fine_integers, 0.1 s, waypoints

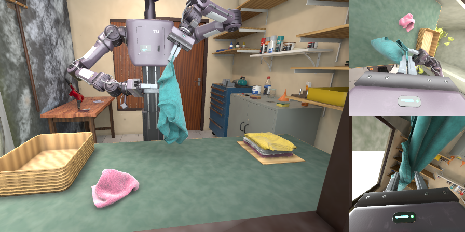R 469 13 355, 27 96 1, -84 24 -48, 42. L 485 82 486, 17 -47 -87, 5 -88 48, 3. Base. Camera 1298 -14 453, -95 13 -27, 13 99 0
46919,1321,35481,-12505,9974,6246,4208,48500,8234,48600,26353,1230,2099,280,0,0,0

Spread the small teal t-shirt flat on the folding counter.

47487,3179,35508,-12518,10015,6255,4211,48519,8149,48671,26355,1308,2058,451,-8,25,0
